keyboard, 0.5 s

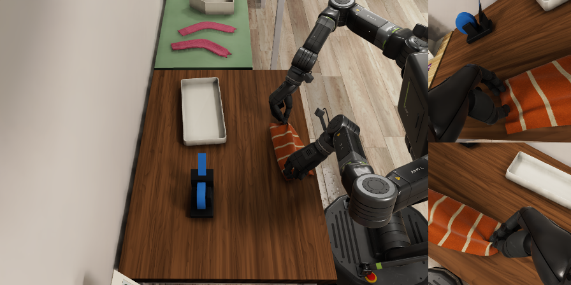R 238 1043 1066, 21 93 -31, -97 17 -15, 0, tips 16 43 124, 25 47 125, 6 47 125, -10 43 56, -22 42 51. L 255 1057 837, -3 100 8, 95 0 31, 25, tips 15 -27 124, 23 -67 126, 6 -67 125, -10 -40 66, -21 -39 60. Base. Camera 1078, -1 74 68, 100 1 0

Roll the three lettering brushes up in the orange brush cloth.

L> f5 x8 thumb 0 -4 0 index 0 6 0 middle 0 4 1
